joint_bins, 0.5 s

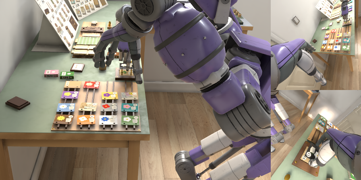R joints 89 82 -56 113 120 -73 -66, 398 -271 49, 0 2 -100, -1 100 2, 34, tips 15 12 125, 15 80 125, 6 44 69, -10 41 61. L joints 139 77 -58 97 116 -100 -15, 421 340 323, 0 -1 -100, -67 75 0, 96, tips 15 12 123, 21 -106 124, 4 -106 125, -13 -107 122. Torso joints 307. Base. Camera 417 1060 676, -4 -87 -49, -100 2 4

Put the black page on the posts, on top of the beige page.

124 128 126 127 126 132 125 52 128 127 128 128 128 128 128 128 128 128 128 129 128 128 128 128 128 128 128 255 128 128 128 128 128 128 128 128 128 128 128 128 128 128 128 128
